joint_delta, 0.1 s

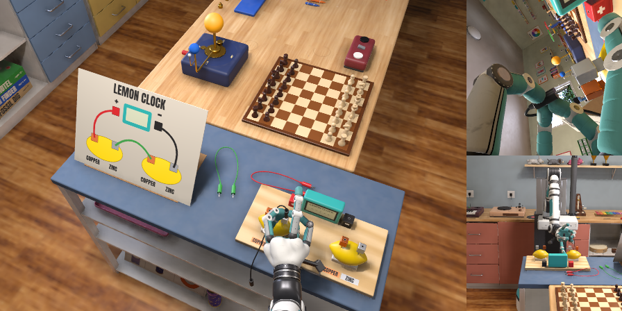R joints -1 34 121 -21 -67 -87, 731 102 153, 93 36 0, -36 93 -10, 9, tips 0 -12 131, 89 -28 145, 7 11 132, -7 10 132, -89 -29 145. Torso joints 549. Base. Camera 237 17 1008, 55 26 -79, 42 -91 0

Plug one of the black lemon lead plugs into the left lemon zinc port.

R492514478509511499491t500513490i500499500m492489490r508489490l500500500 B500500500
